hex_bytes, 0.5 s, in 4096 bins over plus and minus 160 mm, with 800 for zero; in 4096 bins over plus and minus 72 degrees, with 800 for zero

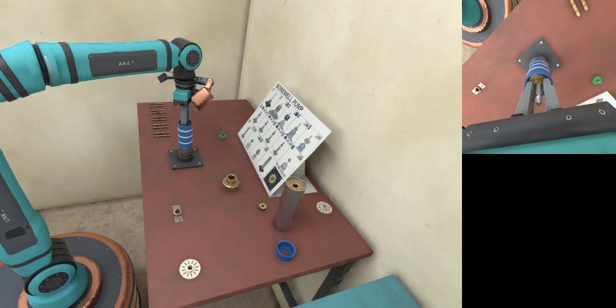R -119 442 805, 0 100 0, 13 0 99, 18. Camera 624, 6 58 81, 99 -11 0

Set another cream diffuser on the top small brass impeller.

7FF7ED8038047FF801B33
